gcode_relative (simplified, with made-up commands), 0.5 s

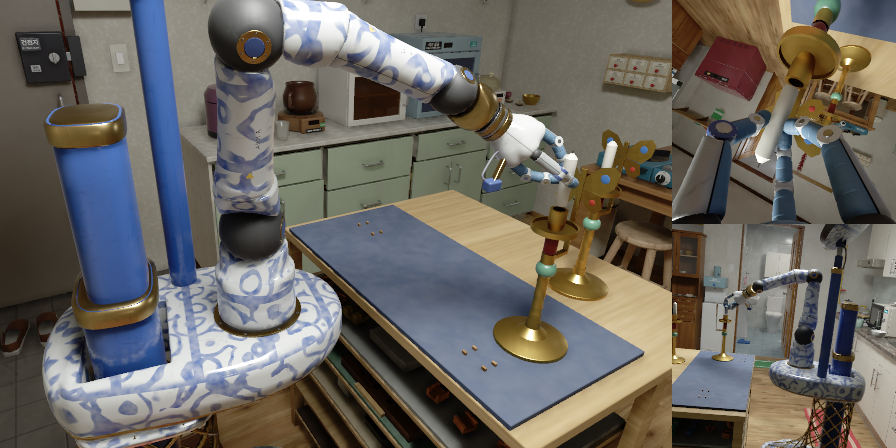R 564 -144 1134, 80 -21 -56, 27 96 3, 11, tips 0 -25 149, 6 4 145, -7 5 146. Base. Camera -70 -757 1410, 31 85 -43, 94 -34 2

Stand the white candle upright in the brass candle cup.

G91 G1 X0.5 Y2.0 Z-11.9 A0.0 B0.0 C0.0 S0.1
